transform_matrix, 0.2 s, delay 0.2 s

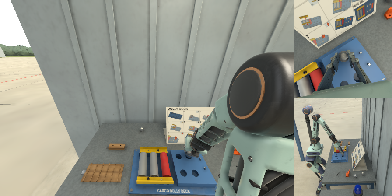R 447 -139 100, 48 -16 -87, -32 -95 0, 32. Base. Camera 12 135 664, 91 0 -41, 0 -100 0
matrix: 0.820 -0.318 0.475 0.447 -0.277 -0.948 -0.157 -0.139 0.500 -0.003 -0.866 0.100; gripper: 0.032
base: 0.000 0.000 0.000

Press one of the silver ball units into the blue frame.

matrix: 0.818 -0.311 0.484 0.445 -0.271 -0.951 -0.153 -0.143 0.507 -0.006 -0.862 0.091; gripper: 0.000
